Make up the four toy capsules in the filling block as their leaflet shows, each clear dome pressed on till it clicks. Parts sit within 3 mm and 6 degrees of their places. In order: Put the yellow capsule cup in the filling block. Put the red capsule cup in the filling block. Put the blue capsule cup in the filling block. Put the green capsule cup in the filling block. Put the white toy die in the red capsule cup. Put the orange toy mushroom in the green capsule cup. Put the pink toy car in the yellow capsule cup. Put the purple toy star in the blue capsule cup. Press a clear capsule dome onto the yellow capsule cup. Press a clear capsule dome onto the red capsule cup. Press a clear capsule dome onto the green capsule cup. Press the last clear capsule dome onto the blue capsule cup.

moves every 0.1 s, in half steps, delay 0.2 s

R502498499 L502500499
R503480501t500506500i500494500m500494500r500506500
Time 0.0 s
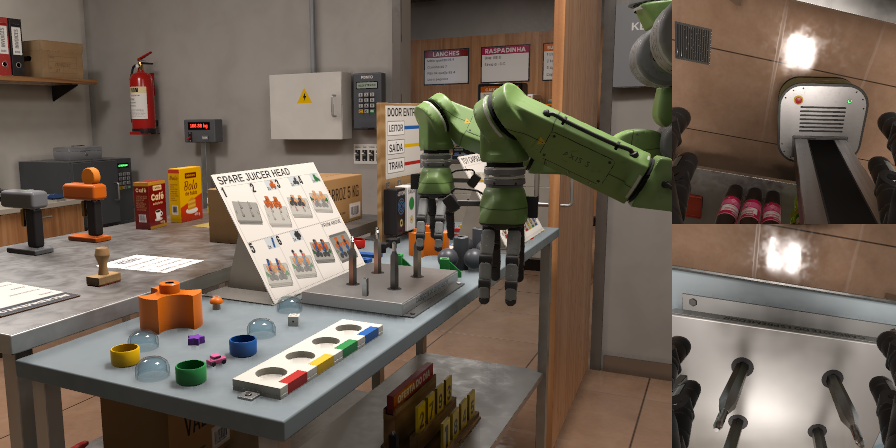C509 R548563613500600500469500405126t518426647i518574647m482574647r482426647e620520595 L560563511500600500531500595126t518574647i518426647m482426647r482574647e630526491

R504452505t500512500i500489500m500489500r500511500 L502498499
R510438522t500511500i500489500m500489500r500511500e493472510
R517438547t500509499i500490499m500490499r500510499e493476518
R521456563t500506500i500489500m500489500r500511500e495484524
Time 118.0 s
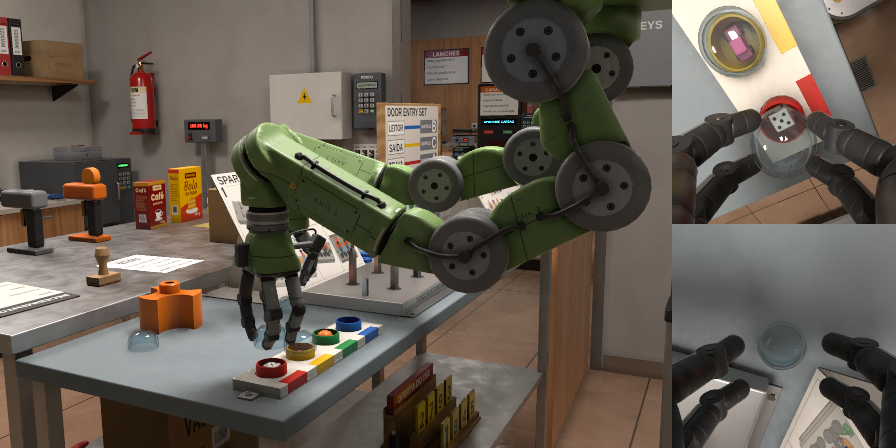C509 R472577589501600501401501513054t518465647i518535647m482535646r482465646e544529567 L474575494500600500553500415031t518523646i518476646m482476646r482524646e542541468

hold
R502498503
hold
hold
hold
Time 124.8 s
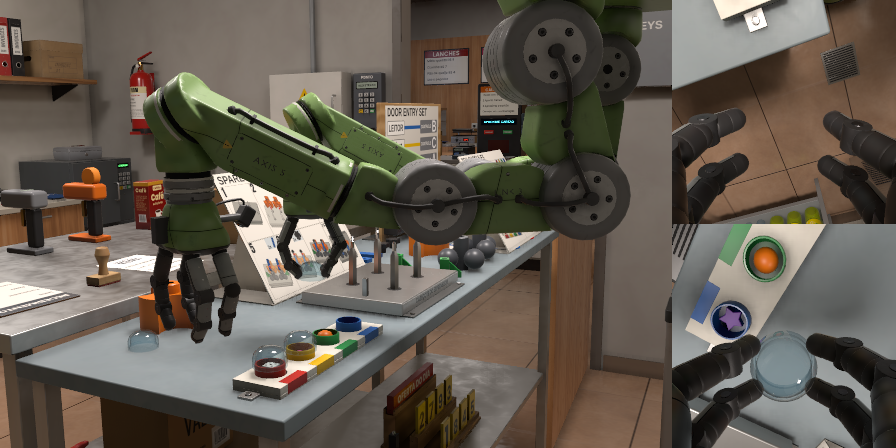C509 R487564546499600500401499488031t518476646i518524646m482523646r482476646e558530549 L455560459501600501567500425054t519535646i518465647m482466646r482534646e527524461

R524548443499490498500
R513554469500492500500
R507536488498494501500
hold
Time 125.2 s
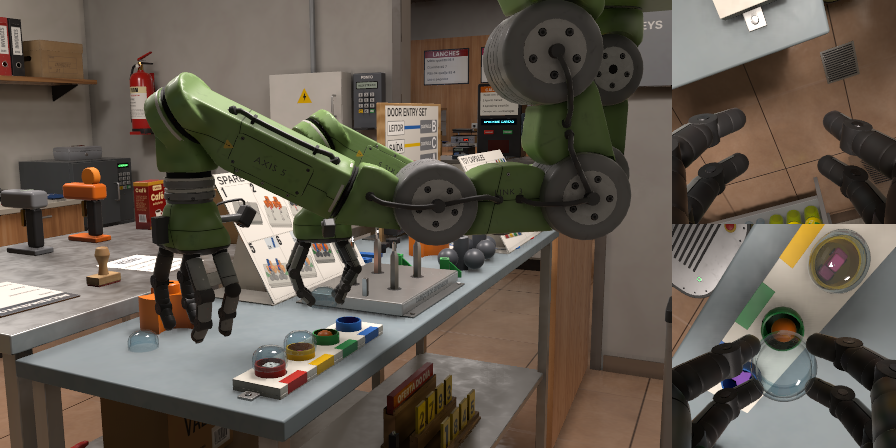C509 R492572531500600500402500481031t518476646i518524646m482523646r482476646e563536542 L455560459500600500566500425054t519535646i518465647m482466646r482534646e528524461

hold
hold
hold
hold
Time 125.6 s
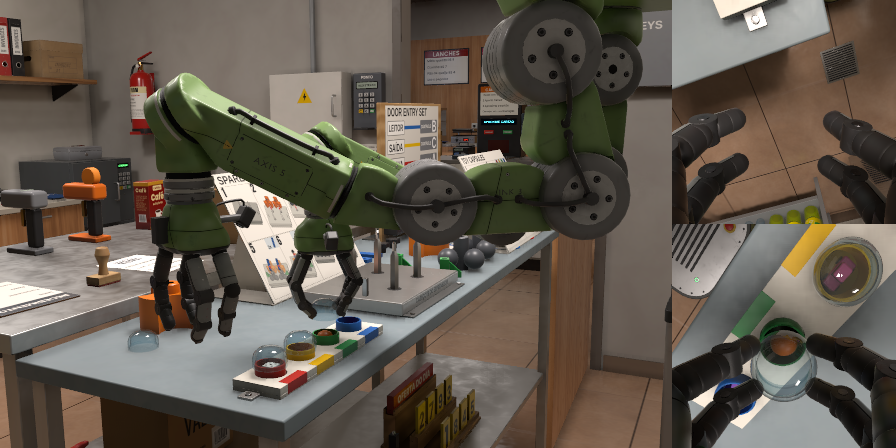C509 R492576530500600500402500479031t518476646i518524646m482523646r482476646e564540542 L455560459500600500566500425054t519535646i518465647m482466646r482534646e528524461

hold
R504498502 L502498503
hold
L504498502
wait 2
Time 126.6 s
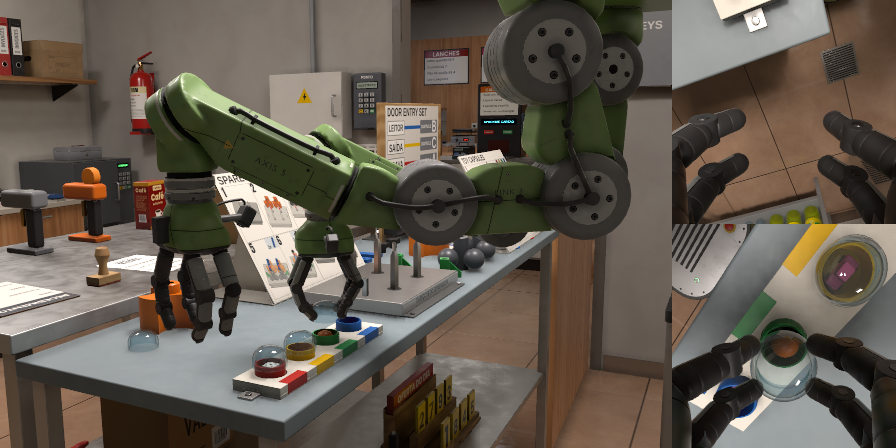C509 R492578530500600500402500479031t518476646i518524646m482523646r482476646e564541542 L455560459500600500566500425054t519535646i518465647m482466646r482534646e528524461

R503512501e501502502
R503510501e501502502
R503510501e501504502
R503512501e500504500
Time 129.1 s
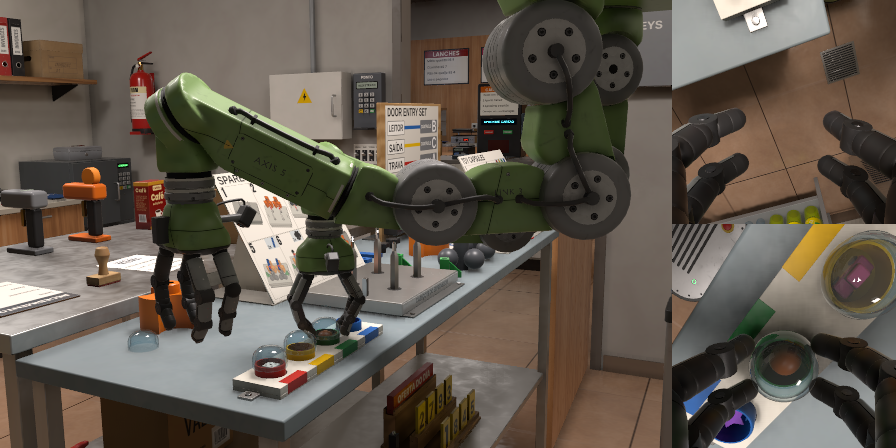C509 R493583529500600500402500479041t519471646i518528646m482528646r482471646e566543542 L455560459500600500566500425054t519535646i518465647m482466646r482534646e528524461

R503496501
R503478501
R504454502
R506428513
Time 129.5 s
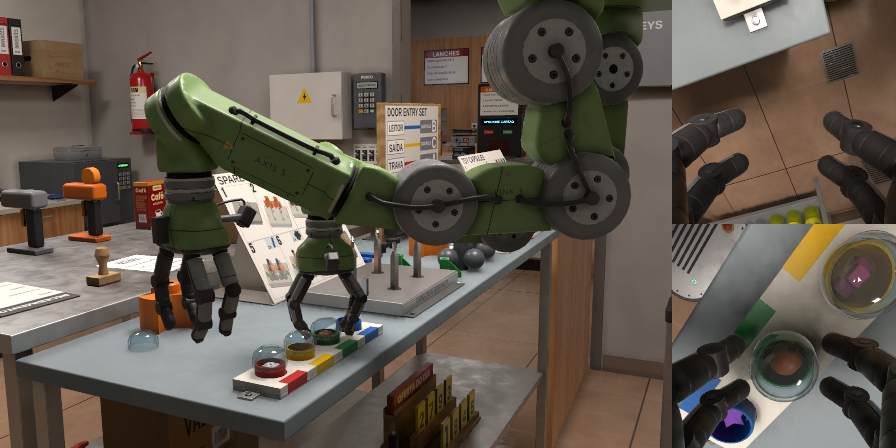C509 R493583529500600500402500479053t519466646i518535647m482535647r482465646e566543542 L455560459500600500566500425054t519535646i518465647m482466646r482534646e528524461

R510414529
R519420557
R529438582
R536462599
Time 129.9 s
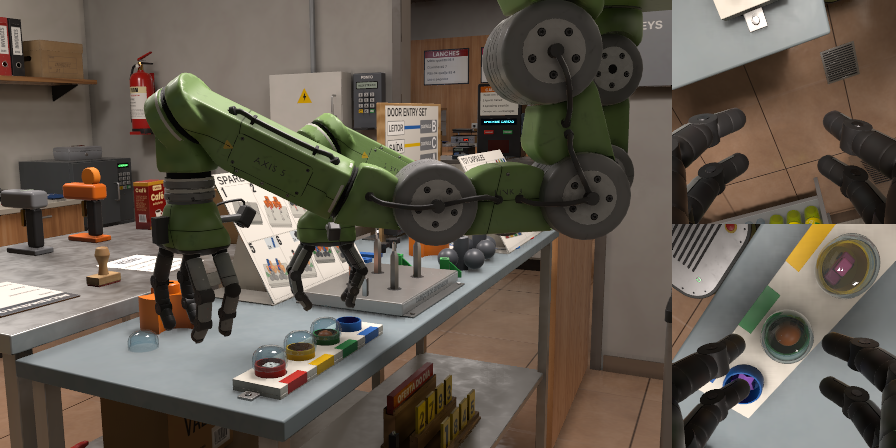C509 R493570532499600499402499479054t519466647i518535647m482535647r482465647e565534543 L455560459500600500566500425054t519535646i518465647m482466646r482534646e528524461

R536480606
R535492609
R535496609
R537500608e525486529 Le498502501
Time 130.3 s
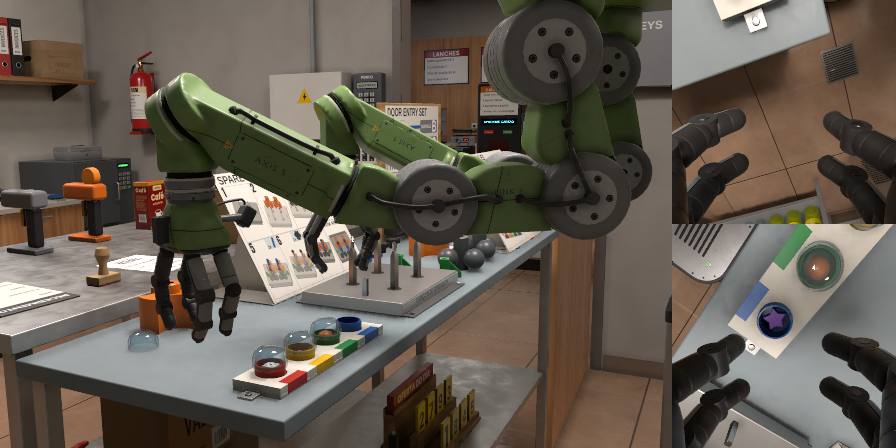C509 R500561551499600499402499479054t519466647i518535647m482535647r482465647e572527550 L455560459500600500566500425054t519535646i518465647m482466646r482534646e528524461

R536502604e517494529
R533502591
R526500574
R515498543
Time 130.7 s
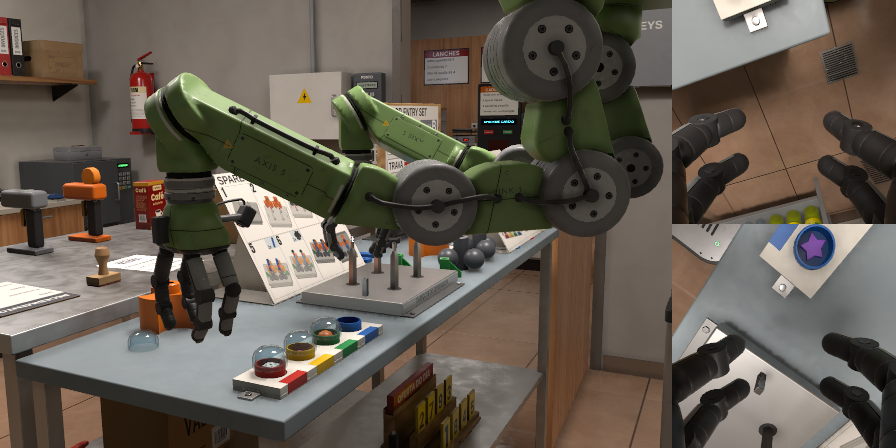C509 R507560574499600499402499479054t519466647i518535647m482535647r482465647e577525556 L455560459500600500566500425054t519535646i518465647m482466646r482534646e528524461

R506500515
hold
hold
hold
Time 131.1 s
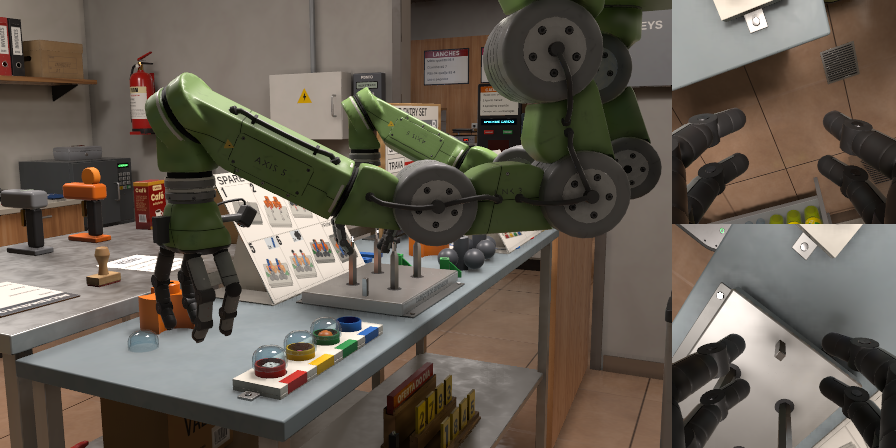C509 R511560584500600499402499479054t519466647i518535647m482535647r482465647e578525559 L455560459500600500566500425054t519535646i518465647m482466646r482534646e528525461

hold
B503500500
B514500501
B526500502
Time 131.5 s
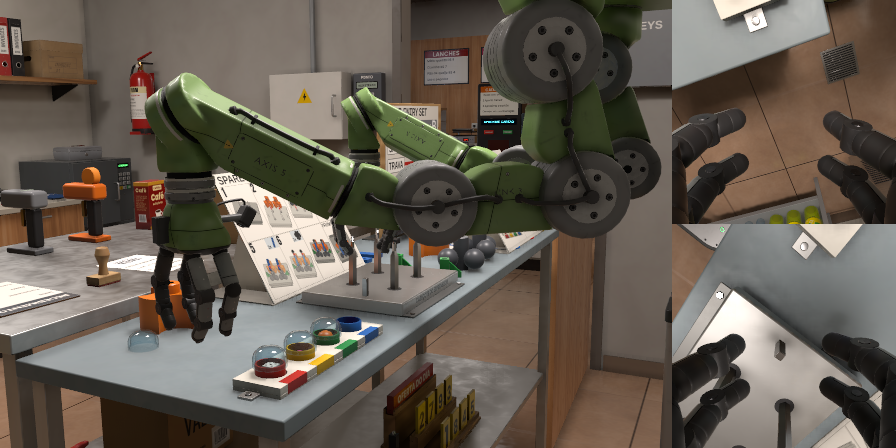C509 R510560584500600499402500479054t519466647i518535647m482535647r482465647e578525559 L455560459500600500566500425054t519535646i518465647m482466646r482534646e528525461

B533500503
B530500502
B519500501
R508496497
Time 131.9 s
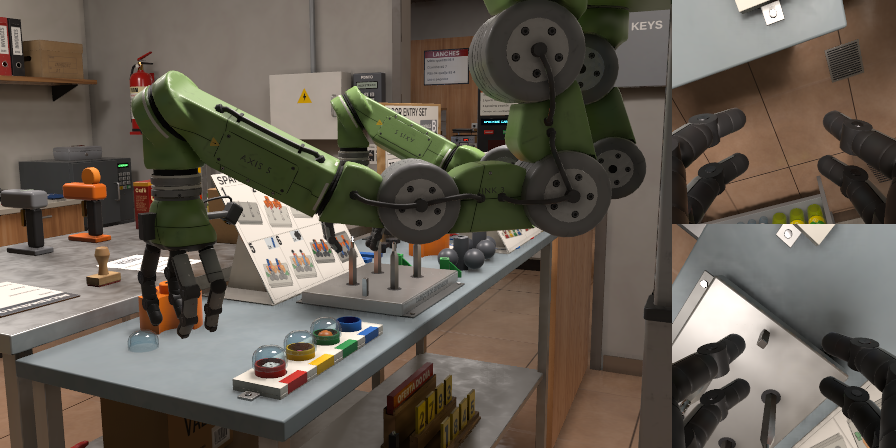C509 R503560587499600500402499479054t519466647i518535647m482535647r482465647e570525563 L448560462500600500567500426054t519535646i518465647m482466646r482534646e520525465

hold
hold
hold
hold
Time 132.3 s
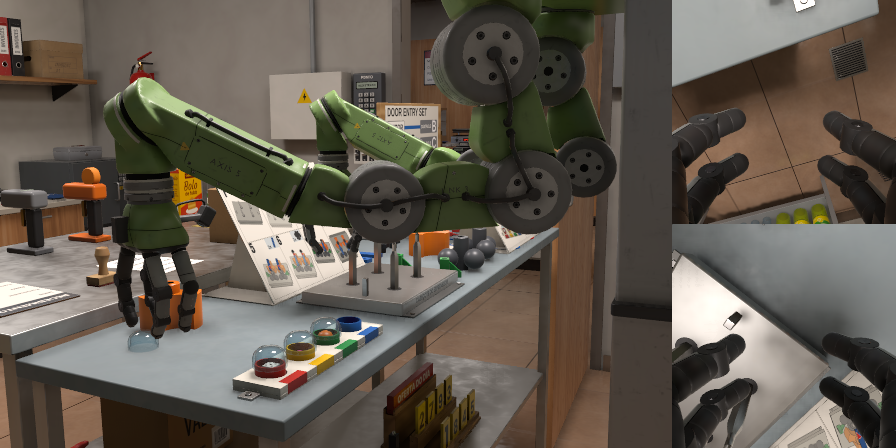C509 R497561590500600499402500479054t519466647i518535647m482535647r482465647e567525565 L442561465500600500567500426054t519535646i518465647m482466646r482534646e516524467

hold
hold
hold
hold
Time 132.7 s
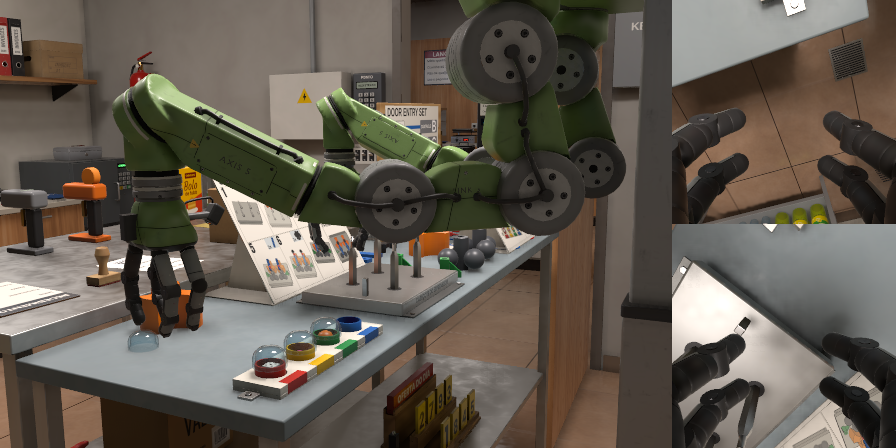C509 R498561590500600499402500479054t519466647i518535647m482535647r482465647e566525565 L444561465500600500567500426054t519535646i518465647m482466646r482534646e516525467

hold
L493500529
L475504560
L464506584e466498528
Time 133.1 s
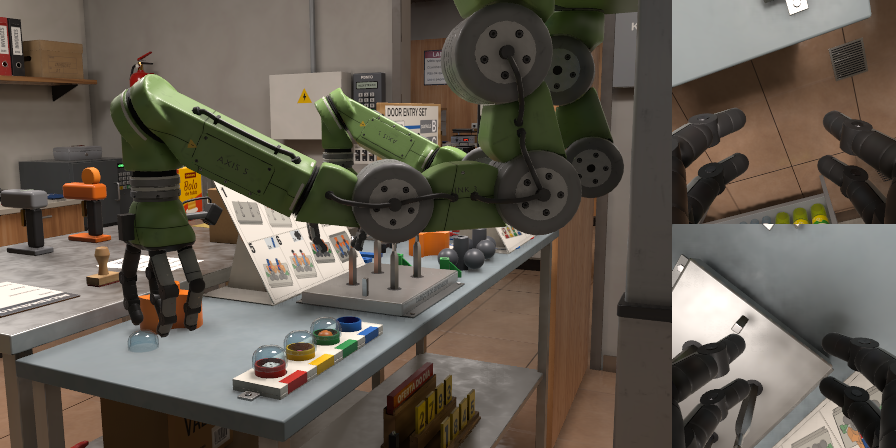C509 R498560590500600500402499479054t519466647i518535647m482535647r482465647e566525565 L444560465500600500567500426054t519535646i518465647m482466646r482534646e516525467

L462506595e463490534
L464504598e462484537
L464502598e462482540
L464502598e457486543
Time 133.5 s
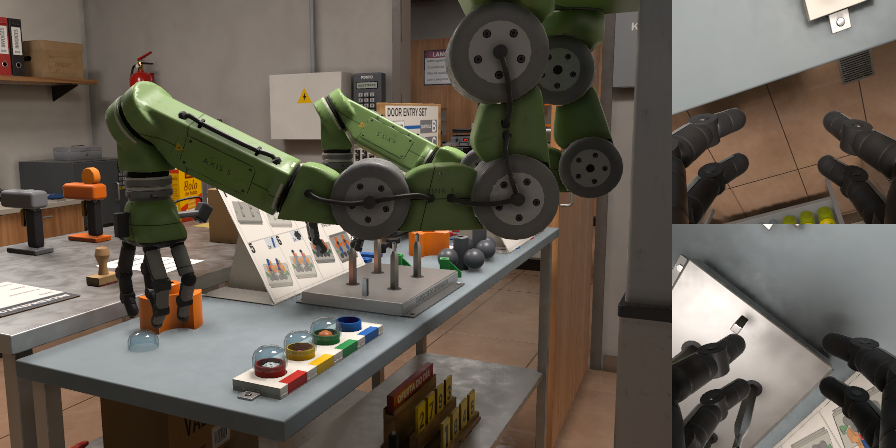C509 R497561590500600500402500479054t519466647i518535647m482535647r482465647e566525565 L437562481501600500567499426054t519535646i518465647m482466646r482534646e509524472

L463504599e455488544
Re497498502 L462506598e453494548
L462506598
L463508599
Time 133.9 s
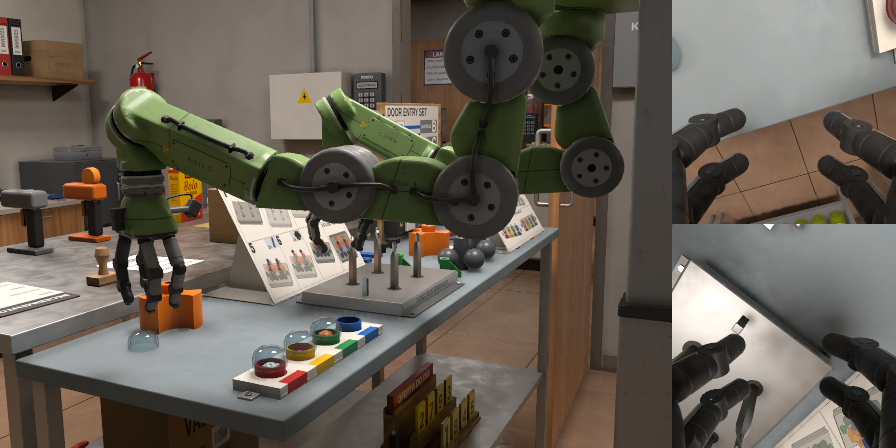C509 R498560590500600500402500479054t519466647i518535647m482535647r482465647e566525565 L429563502501600499567499426054t519535646i518465647m482466646r482534646e500520482

R503498501 L462512598
L464524591
L468534582
L478546558
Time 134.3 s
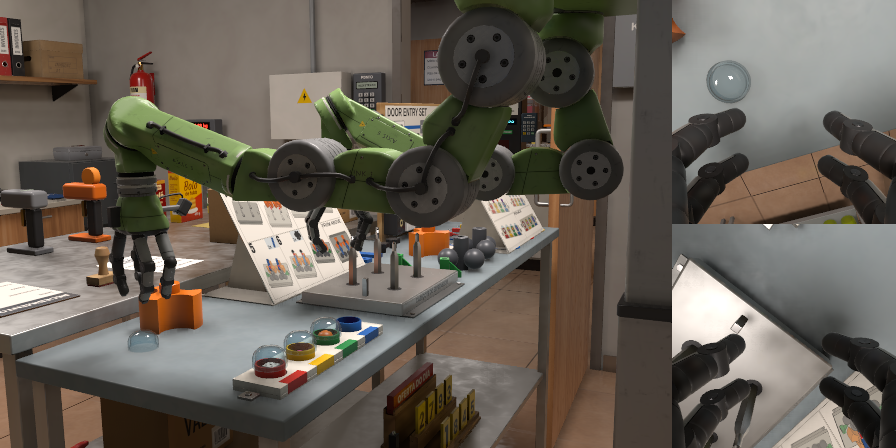C509 R498560590500600500402500479054t519466647i518535647m482535647r482465647e566524565 L421565523501600499567498426054t519535646i518465647m482465646r482534646e490518493

L489552534
L496536512
L499512503
hold
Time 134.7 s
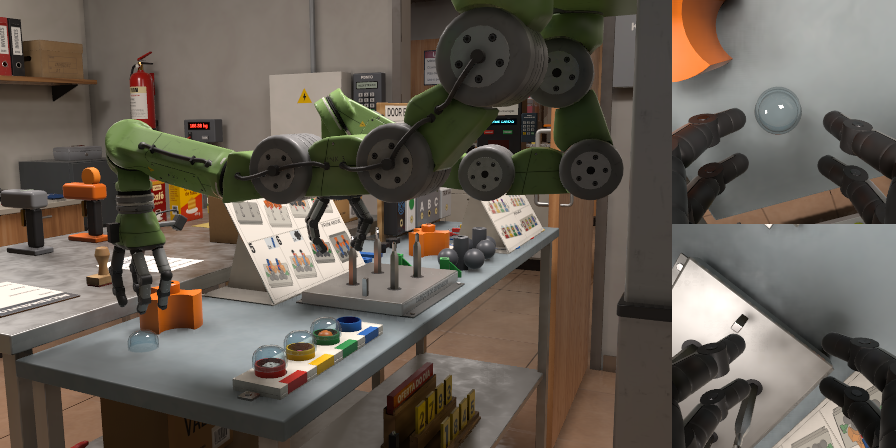C509 R498561590500600500402500479054t519466647i518535647m482535647r482465647e566525565 L416575536501600499567499426054t519535646i518465647m482465646r482534646e484517501

hold
hold
hold
L501500497
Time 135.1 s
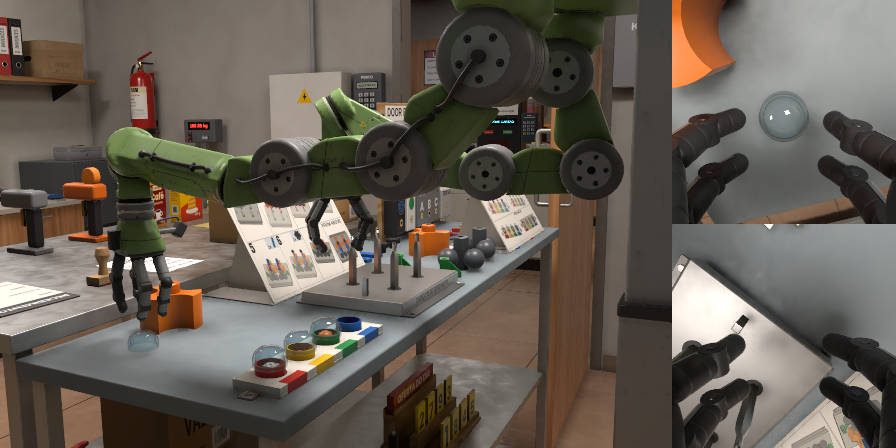C509 R498560590500600499402500479054t519466647i518535647m482535647r482465647e566524565 L415576537500600500567500426054t519535646i518465647m482465646r482534646e484518501

hold
hold
hold
L503520498
L503544501
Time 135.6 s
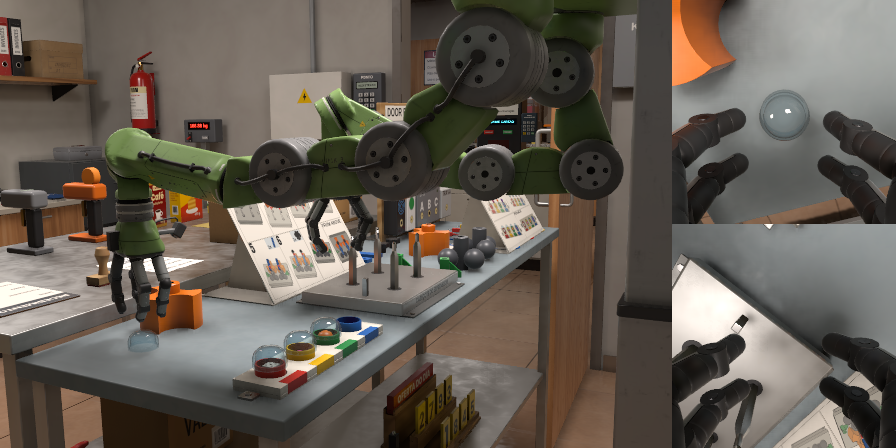C509 R498560590500600499402500479054t519466647i518535647m482535647r482465647e566524565 L415577537500600500567500426054t519535646i518465647m482465646r482534646e484518501

L503552501
L502542499t500498501i500503500m500502501r500498501
L503532498t500492501i500509500m500508501r500492501
L503522498t500488500i500512500m500512500r500488500
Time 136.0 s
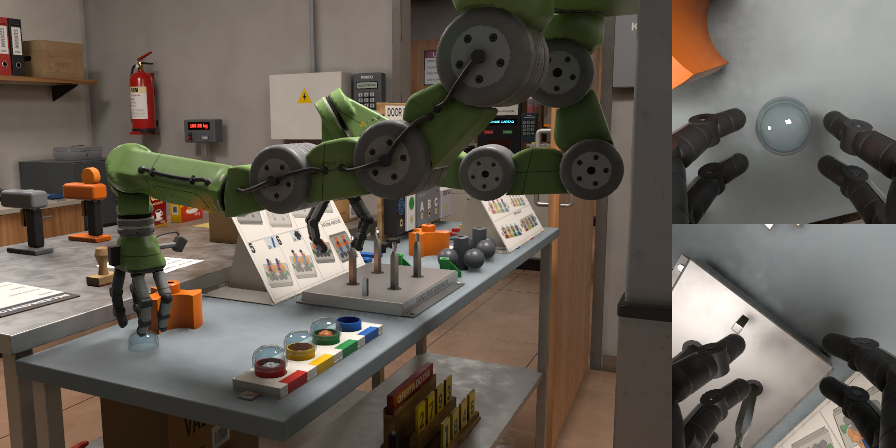C509 R498560590500600499402500479054t519466647i518535647m482535647r482465647e566524565 L415584537501600500567500426054t519535646i518465647m482465646r482534646e483520501

L503510498t500488500i500512500m500512500r500488500
Lt500496499i500506499m500506499r500494499
Lt500494498i500510497m500510497r500491497
Lt500491496i500515494m500516494r500485494
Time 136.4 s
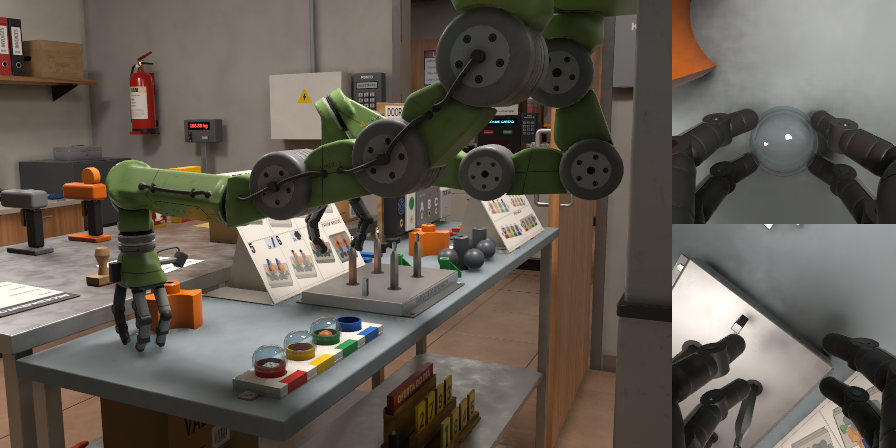C509 R498560590500600499402500479054t519466647i518535647m482535647r482465647e566524565 L415590537500600500567500426034t519525647i518475647m482474647r482525647e483522501

Li500514495m500515495r500485495
L503498501m500513496r500486496
Li500512496
R500496500 L503494498
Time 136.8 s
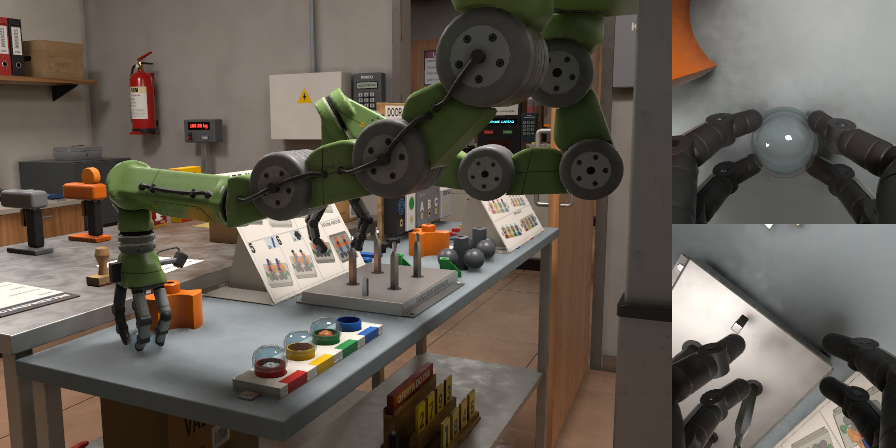C509 R498560590500600499402500479054t519466647i518535647m482535647r482465647e566524565 L415590537500600500567500426031t519523646i518477646m482476646r482524646e484522501

R482482509 L503478498
R465464523 L503456498
R459454544 L507430500500504500500
R467452563 L514412500500508500500
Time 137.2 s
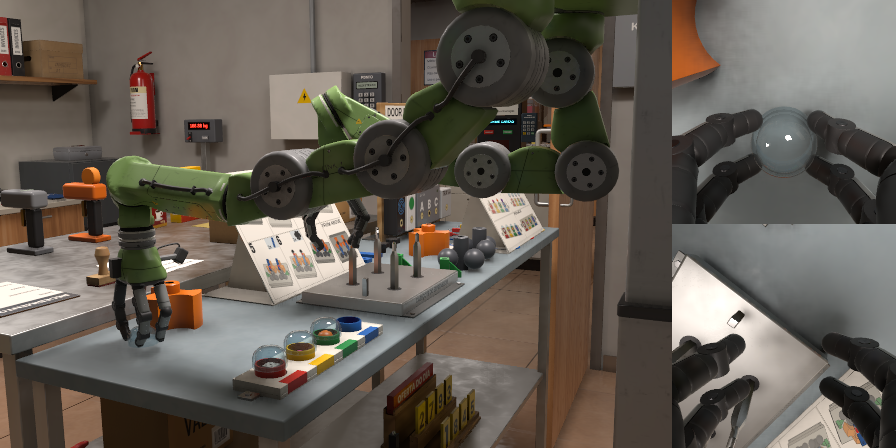C509 R495558591500600499402500479054t519466647i518535647m482535647r482465647e564523566 L415587537500600500567500426030t519523646i518477646m482476646r482524646e484522501

R489458582 L535406503500510500500
R513470592 L559412506500510500500
R530482595 L583432509497510499500
R539492594 L599452511497510499500
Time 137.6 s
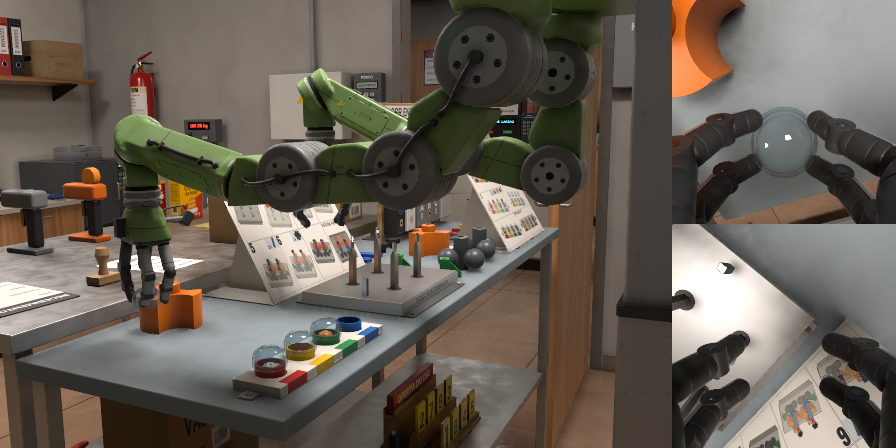C509 R490549606500600499402500479054t519466647i518535647m482535647r482465647e555514573 L419569537499600501563501422030t519523646i518477646m482476646r482524646e487519500

R545498590e499502524 L606474511499510498500e568502491
R550498582 L607488513499510496500
R547498567 L609496512498510497500
R540500550 L609502512498510497500
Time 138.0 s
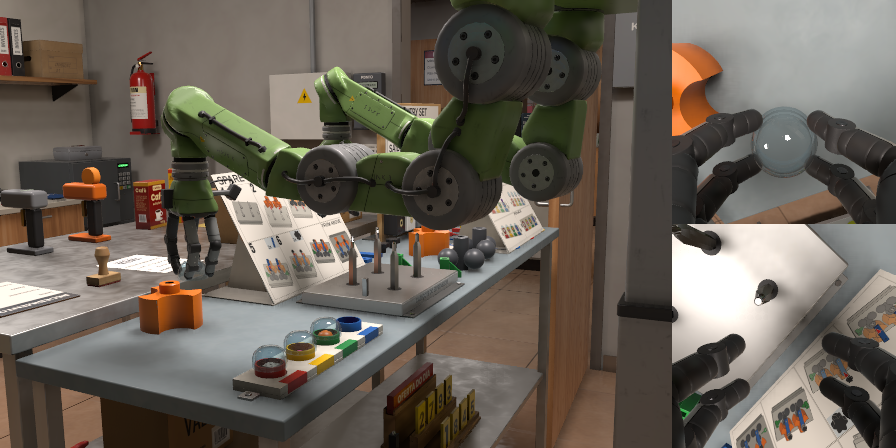C509 R498548626500600499402500479054t519466647i518535647m482535647r482465647e556512582 L440560540498600501557501418030t519523646i518477646m482476646r482524646e500520498

R525498527 L609502512499510498500
R510498508 L610502511499510498500
L610502511499510498500
L609504512499510496500
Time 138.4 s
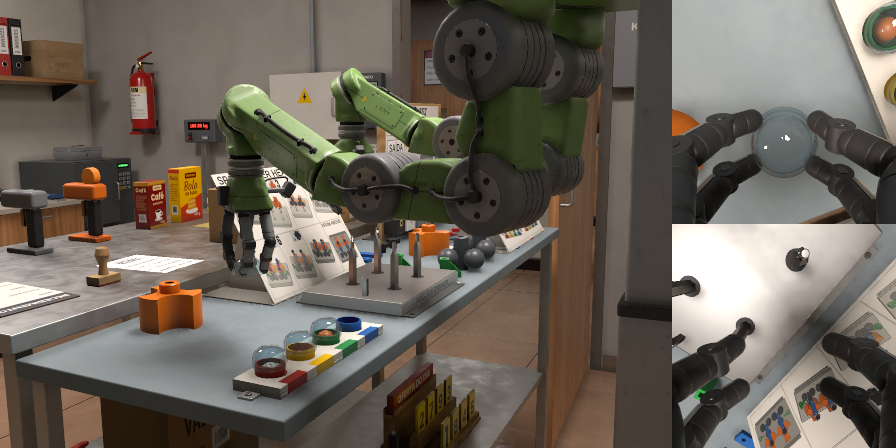C509 R505548636500600499402499479054t519466647i518535647m482535647r482465647e559511587 L463560542498600500551501414030t519523646i518477646m482476646r482524646e516523494

L607510513499510496500
L605516514499510498500
L600532510499510498500
L590548505499510498500
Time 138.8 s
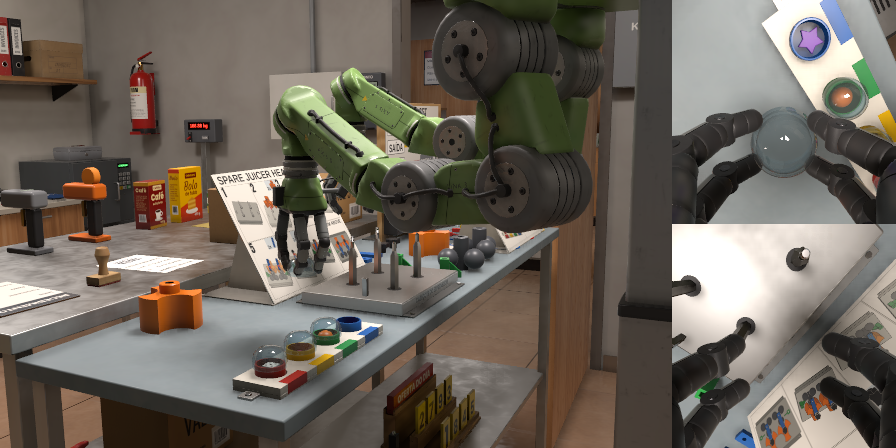C509 R505548635500600499402500479054t519466647i518535647m482535647r482465647e559511587 L485561545499600500544501410030t519523646i518477646m482476646r482524646e529526489

L560560501499508498500e527542479
L531562499501506497500e516534484
Re500492500 L512540499501504497500e506520494
L504514499
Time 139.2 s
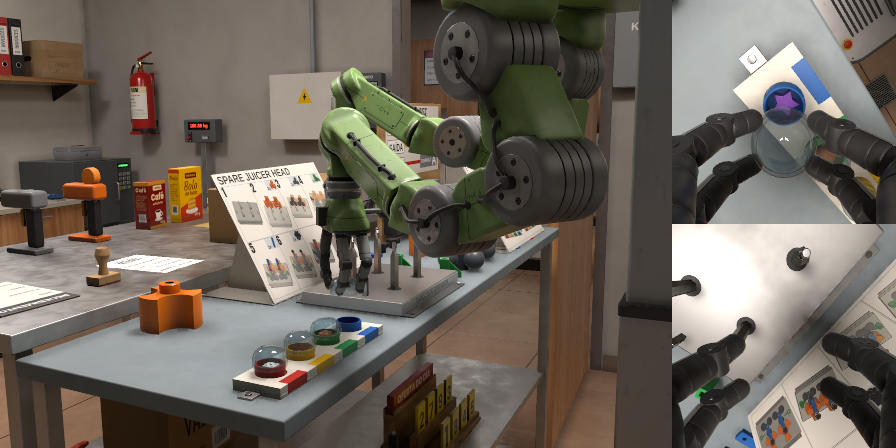C509 R505548635500600499402500479054t519466647i518535647m482535647r482465647e559512587 L501572546499600500538500408030t519523646i518477646m482476646r482524646e538534484

hold
hold
hold
hold
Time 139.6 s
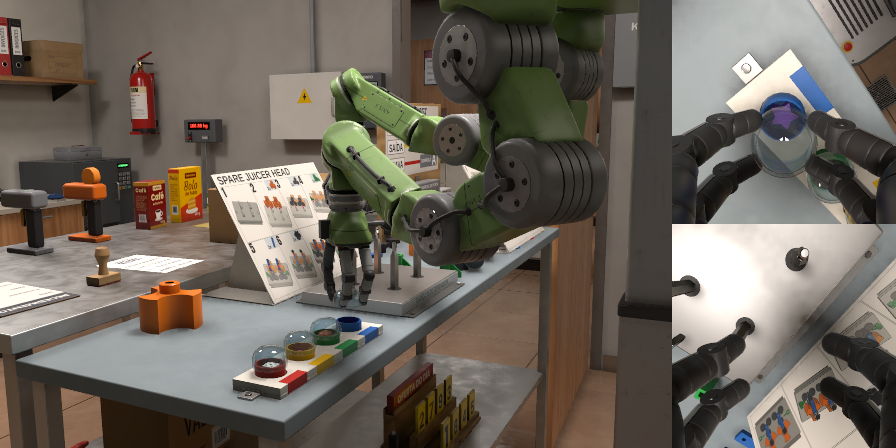C509 R505548635500600499402500479054t519466647i518535647m482535647r482465647e559511586 L502575547500600500537500407030t519523646i518477646m482476646r482524646e539536483

R501498497
R499498496
hold
R501498497
hold
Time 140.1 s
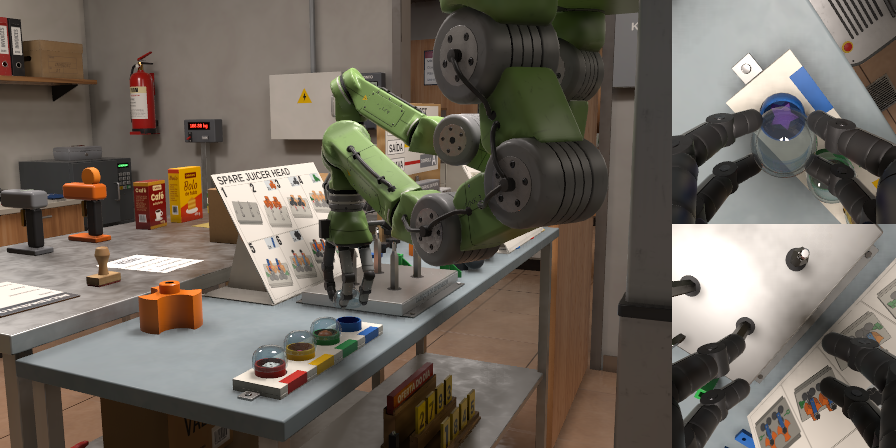C509 R505548635500600499402500479054t519466647i518535647m482535647r482465647e559511586 L502575547500600500537500407030t519523646i518477646m482476646r482524646e539536483

hold
L502514499
L503528498e504512495
L503528498e504510495
L503520498e502506496
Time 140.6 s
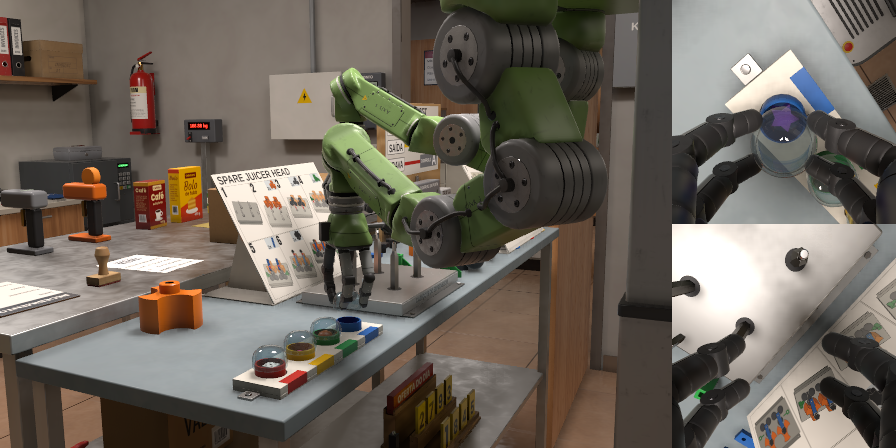C509 R505548635500600499402500479054t519466647i518535647m482535647r482465647e559511586 L502577547500600500537500407031t519523646i518477646m482476646r482524646e539537483

L502514499e502508499
L502512499
L502512499
L501510497
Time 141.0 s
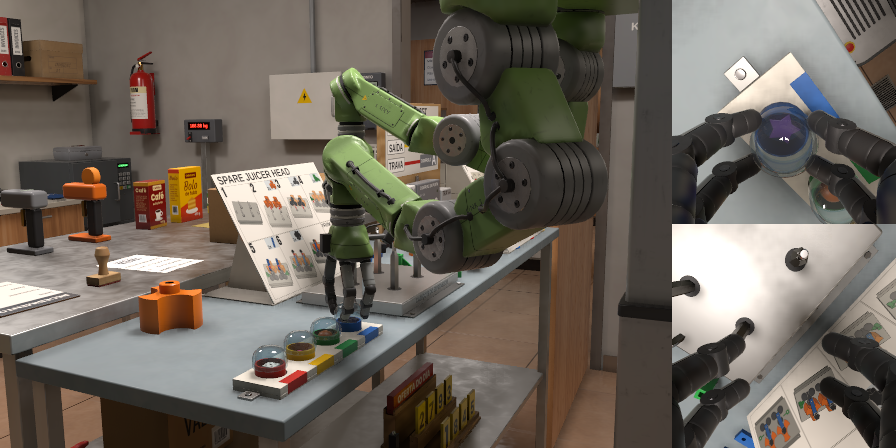C509 R505548635500600499402500479054t519466647i518535647m482535647r482465647e559511586 L502582547500600500537500407031t519524646i518476646m482476646r482524646e539539482

L501512497
L501516497
L501520497
L501522497500500500500
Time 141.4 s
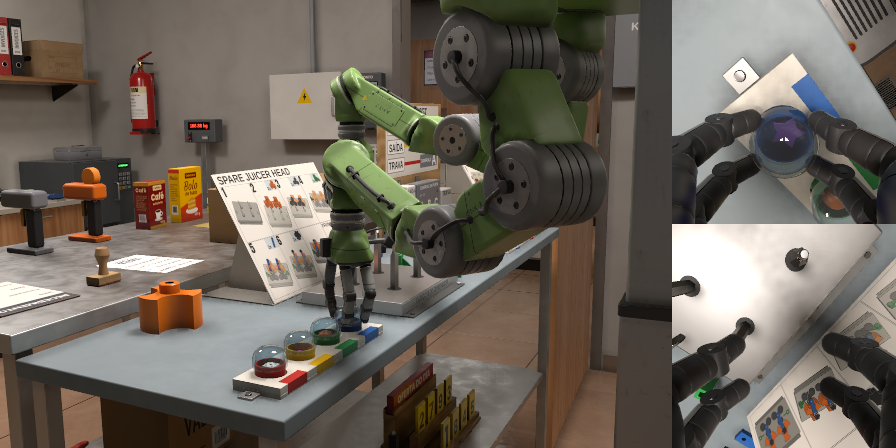C509 R505548635500600499402500479054t519466647i518535647m482535647r482465647e559511586 L502583547500600500537500407031t519524646i518477646m482476646r482524646e539540482

L502524496
hold
hold
L502508496
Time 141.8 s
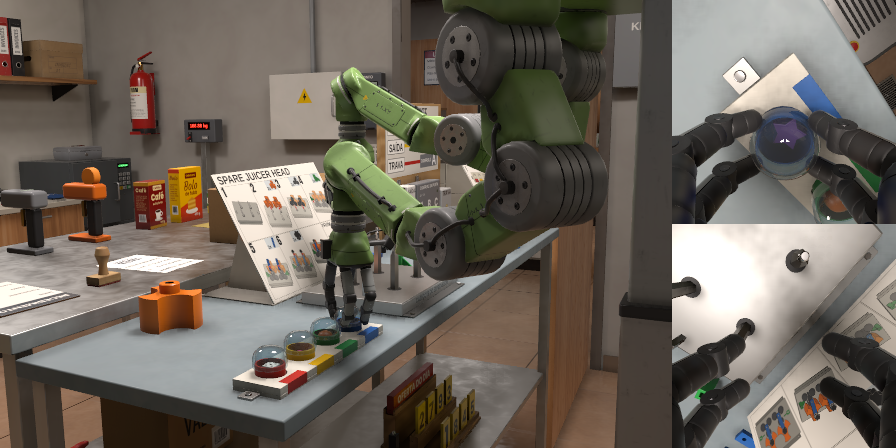C509 R505548635500600500402500479054t519466647i518535647m482535647r482465647e559511587 L502584547499600501537501407031t519524645i518477645m482477646r482525646e539541482

L501498497499498498500
L500498500500490500500
L498498501500484500500
L500498500500488500500
L501500497t500493498i500510497m500510497r500489497
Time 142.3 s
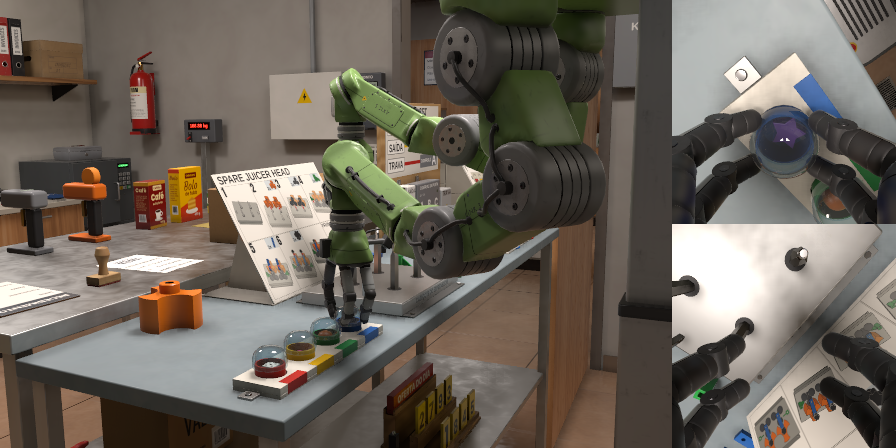C509 R505548635500600499402500479054t519466647i518535647m482535647r482465647e559511587 L502584547500600500540500408032t519524646i518477645m482476646r482525646e539541482

Lt500498499i500503499m500504499r500496499
Lt500501500i500499500m500499500r500501500
Lt500501500i500499500m500499500r500501500
Lt500502500i500498500m500498500r500502500
Lt500502500i500498500m500498500r500502500
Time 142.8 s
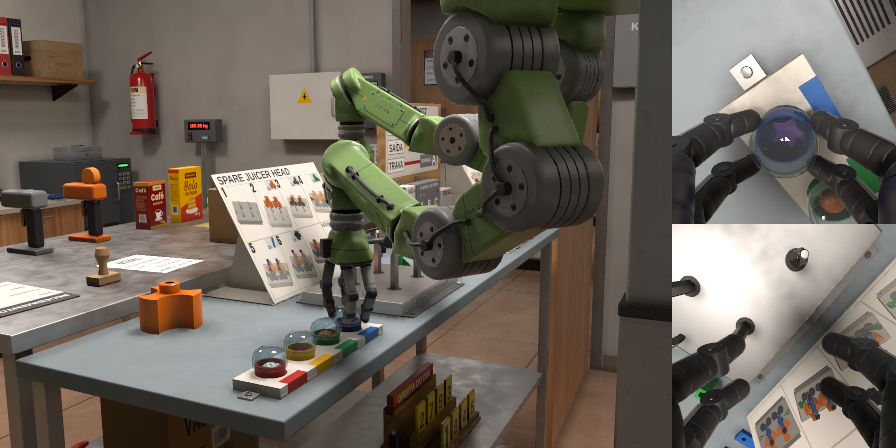C509 R505548635500600499402500479054t519466647i518535647m482535647r482465647e559511586 L502583548500600500545500411033t519525646i518476645m482476646r482525646e539541483

Lt500506500i500494500m500493500r500506500
Lt499507500i500492500m500492500r500507500
Lt499506501i500493501
hold
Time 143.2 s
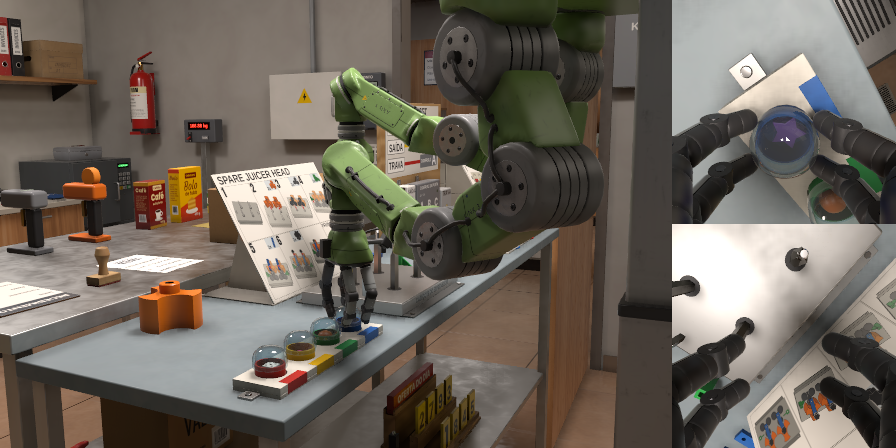C509 R505548635500600499402500479054t519466647i518535647m482535647r482465647e559511586 L502584547500600500545500411040t519528646i518473646m482472646r482529646e539541483

L502496499
L502478499
L498456497
L488430493m500500501
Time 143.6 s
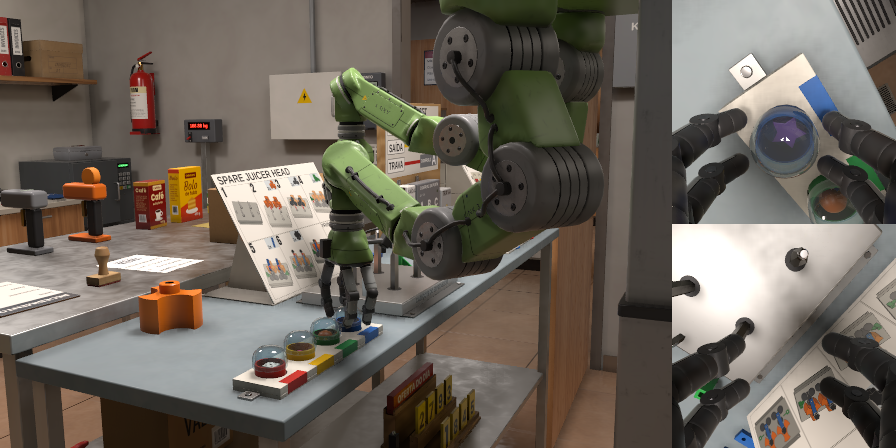C509 R505548635500600499402500479054t519466647i518535647m482535647r482465647e559511586 L502583548500600500545500411053t518534647i518466646m482466646r482534646e539541483

L476414492
L447422497500502500500
L420442498
L406462478500502500500e455472523
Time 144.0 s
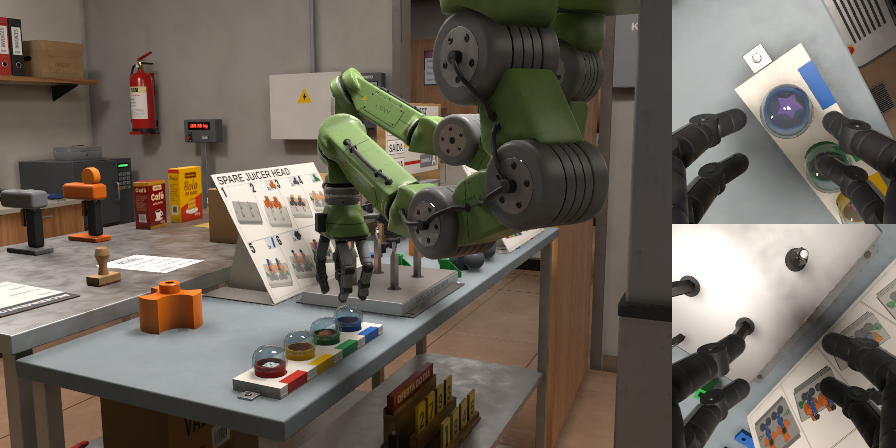C509 R505548635500600499402500479054t519466647i518535647m482535647r482465647e559511586 L499570547500600500545500411053t518534647i518466646m482466647r482534646e537532484

L407476451500502500500e463484503
L418488427e474492486
L428492413499502503500e480498477
L436496408499502503500e483504475
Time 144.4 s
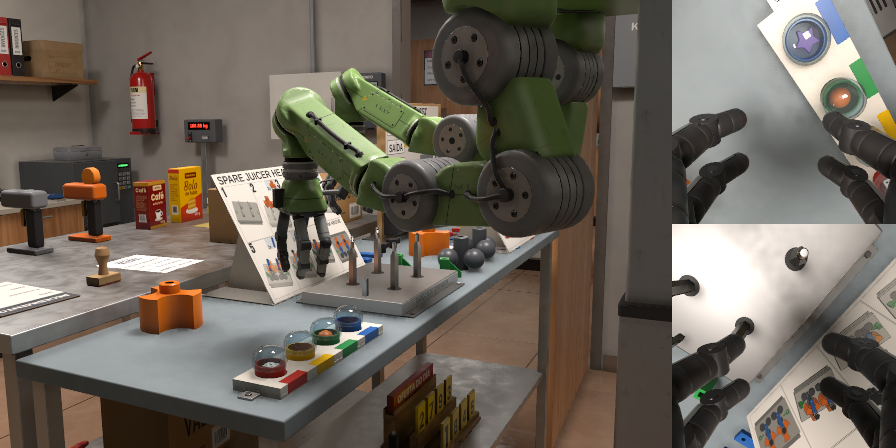C509 R505548636500600499402500479054t519466647i518535647m482535647r482465647e559511586 L480561543501600500543500410053t518534647i518466646m482466647r482534646e529525488

L440498406498502501500
L443500403498502501500
L445502402498502501500
L448500400498502501500
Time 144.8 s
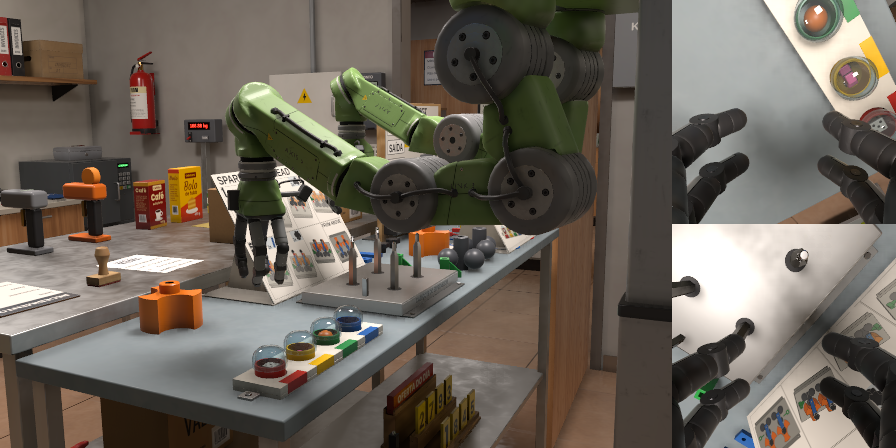C509 R505548635500600499402500479054t519466647i518535647m482535647r482465647e559511586 L465560524500600500542500409053t518534647i518466646m482466647r482534646e525525483

Re498498501 L452498400500502500500e480506477
L460498397
L465498393498502501500
L473498391498504501500
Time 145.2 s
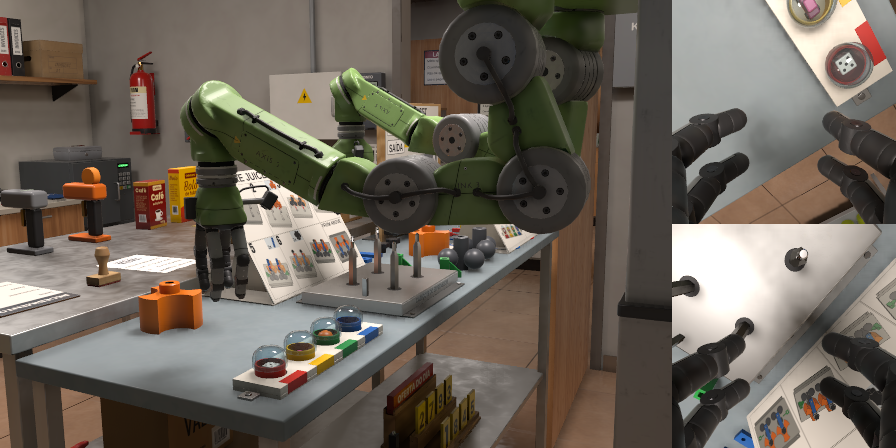C509 R505548635500600499402500479054t519466647i518535647m482535647r482465647e559510586 L454560503500600501540500409053t518534647i518466646m482466647r482534646e521524477

L477500390
L486500392498502501500
L492500395498502501500
L503498407
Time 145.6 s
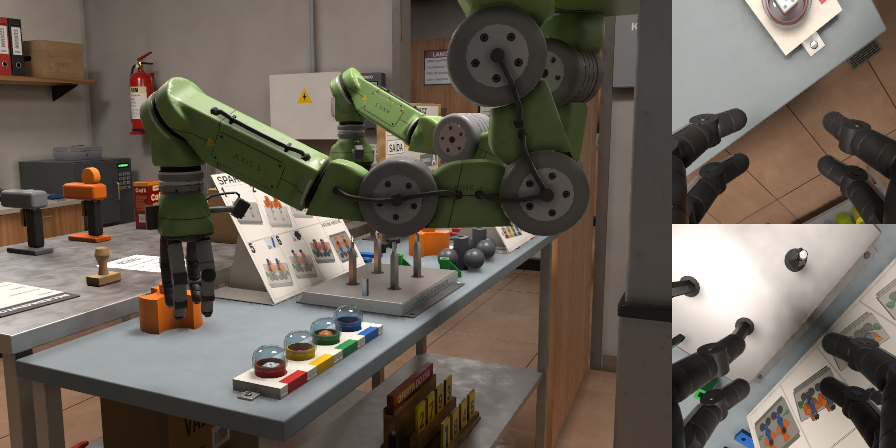C509 R505548635500600499402500479054t519466647i518535647m482535647r482465647e559510586 L447560480500600501539501408053t518534647i518466646m482466647r482534646e519524471

L512498427
L511498459
L506498487
hold
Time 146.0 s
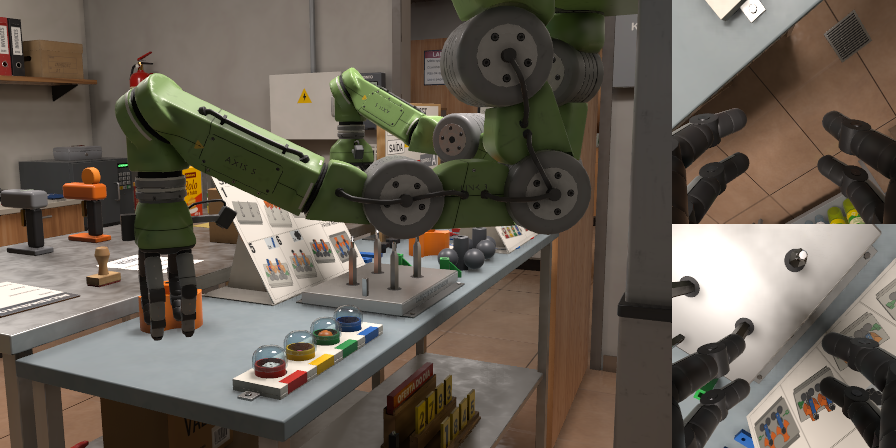C509 R505548635500600499402500479054t519466647i518535647m482535647r482465647e559510586 L446560461500600501538501407053t518534647i518466646m482466647r482534646e519523466

hold
hold
hold
hold
